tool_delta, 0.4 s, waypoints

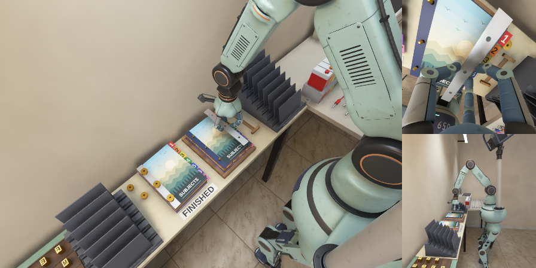R 48 710 532, -1 100 1, 73 0 68, 28, tips 0 -26 147, 18 11 146, -17 10 146. Base. Camera 803, -5 82 57, 100 6 0

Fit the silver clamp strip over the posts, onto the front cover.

R499432507501500500485t500505499i499497499m501497499 B499500500
